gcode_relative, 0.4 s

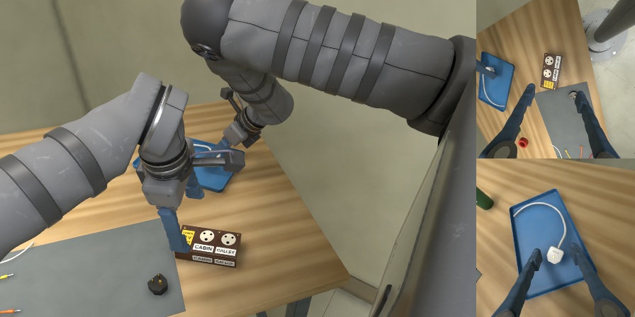R 574 -374 40, 61 6 -79, -1 -100 -8, 62. L 415 -77 163, 8 -22 -97, -38 90 -23, 88. Camera 124 215 624, 42 -65 -63, -84 -54 0

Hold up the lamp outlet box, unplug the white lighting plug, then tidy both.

T1 G91 G1 X-13.0 Y-1.4 Z25.6
